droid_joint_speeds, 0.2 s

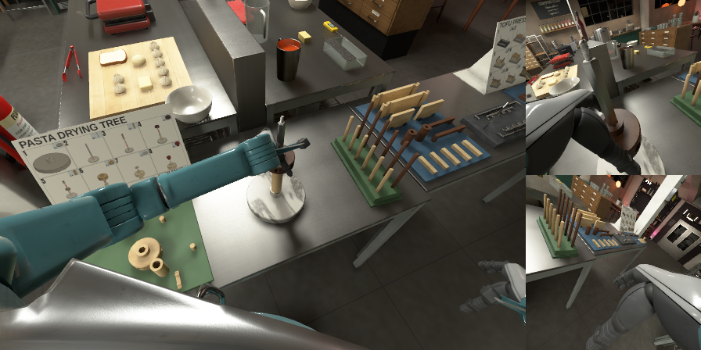R joints 19 80 -67 123 3 -52 114, 329 -378 194, 9 15 -98, 87 -50 0, 96, tips 15 -12 123, 21 106 124, 4 106 125. L joints 35 19 -55 88 0 -71 103, 542 97 219, 28 -36 -89, -78 -62 1, 96, tips 15 12 123, 22 -105 124, 4 -106 125. Torso joints 520. Base. Camera 89 20 768, 56 16 -81, 27 -96 0

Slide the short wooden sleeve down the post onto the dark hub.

[0.00, 0.00, 0.00, 0.00, 0.00, 0.00, 0.00, 0.00, 0.000, 0.000, 0.000, 0.000, 0.000, 0.000, 0.000, 0.000, 0.000, -0.01, 0.01, 0.00, 0.03, 0.00, -0.02, 0.00, 0.00, 0.000, 0.000, 0.000, 0.000, 0.000, 0.000, 0.000, 0.000, 0.000, 0.000, 0.000, 0.000, 0.00]
